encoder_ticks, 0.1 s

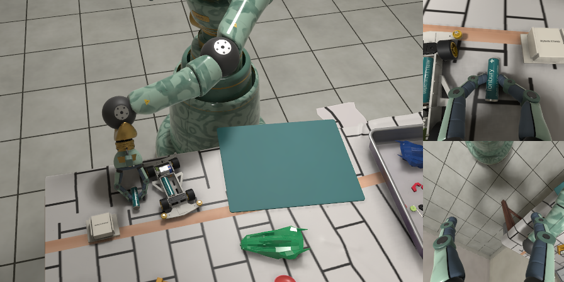R joints 139 16 -92 92 127 -97 -13, 357 21 1005, 0 0 -100, 0 100 0, 83, tips 0 -50 96, 0 49 97. L joints 85 19 -73 44 26 -76 170, 645 247 760, 46 54 -70, 76 -65 0, 8, tips 0 9 96, 0 -10 96. Torso joints 206. Camera 955 650 1534, -52 -36 -77, -59 81 2
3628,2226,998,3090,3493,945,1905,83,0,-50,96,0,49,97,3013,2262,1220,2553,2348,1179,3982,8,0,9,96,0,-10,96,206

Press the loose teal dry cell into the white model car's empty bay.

3628,2226,998,3090,3493,945,1905,83,0,-49,96,0,49,97,3014,2260,1220,2552,2348,1179,3982,0,0,-11,83,0,18,77,206
